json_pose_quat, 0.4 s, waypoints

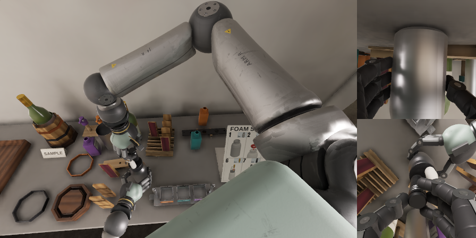R 466 -28 242, 0 -1 -100, -40 92 -1, 21, tips 0 -19 145, 23 10 145, 0 20 147, -23 11 145. L 447 -19 66, 73 -56 -40, 61 79 0, 67, tips 0 45 145, 23 -39 146, 0 -39 146, -23 -37 146. Base. Head -30 50. Camera 121 -39 784, 55 -32 -77, -50 -87 0
{"right": {"position": [0.466, -0.028, 0.242], "rotation": [0.002, 0.203, -0.979, 0.003], "gripper": 0.021, "thumb": [0.000, -0.019, 0.145], "index": [0.023, 0.010, 0.145], "middle": [0.000, 0.020, 0.147], "ring": [-0.023, 0.011, 0.145]}, "left": {"position": [0.447, -0.019, 0.066], "rotation": [0.519, 0.270, 0.792, -0.174], "gripper": 0.067, "thumb": [0.000, 0.045, 0.145], "index": [0.023, -0.039, 0.146], "middle": [0.000, -0.039, 0.146], "ring": [-0.023, -0.037, 0.146]}, "base": [0.000, 0.000, 0.000], "head": [-0.524, 0.872]}

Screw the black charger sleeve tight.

{"right": {"position": [0.465, -0.027, 0.242], "rotation": [0.000, -0.242, -0.970, 0.006], "gripper": 0.006, "thumb": [0.000, -0.012, 0.143], "middle": [0.000, 0.008, 0.143]}, "left": {"position": [0.447, -0.018, 0.065], "rotation": [0.521, 0.271, 0.791, -0.173], "gripper": 0.052, "thumb": [0.000, 0.014, 0.140], "index": [0.023, -0.021, 0.143], "middle": [0.000, -0.022, 0.144], "ring": [-0.023, -0.021, 0.142]}}
